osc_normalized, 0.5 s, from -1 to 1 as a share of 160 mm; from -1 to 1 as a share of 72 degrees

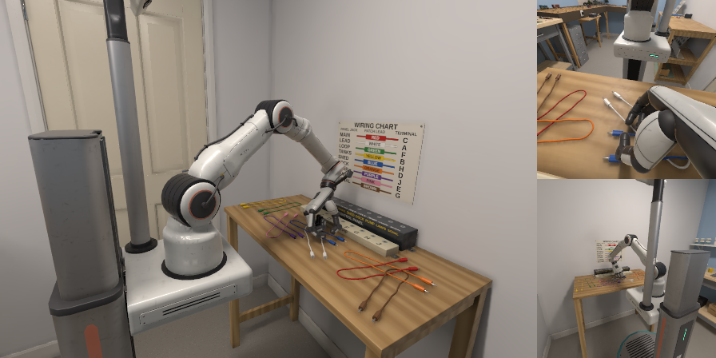R 572 27 23, 7 -49 -87, -98 13 -15, 7, tips 25 46 154, 25 87 156, 9 62 105, -14 57 94, -30 56 85. Base. Camera -81 -642 472, 48 84 -24, 87 -50 1

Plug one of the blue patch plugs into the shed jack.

[0.006, -0.053, -0.054, -0.007, -0.001, 0.032, 0.89, 0.000, 0.000, 0.000, 0.000, 0.000, 0.000, 0.000, 0.000, 0.000, 0.000, 0.000, 0.000, 0.000, 0.000, 0.000, 0.000, 0.000, 0.000]
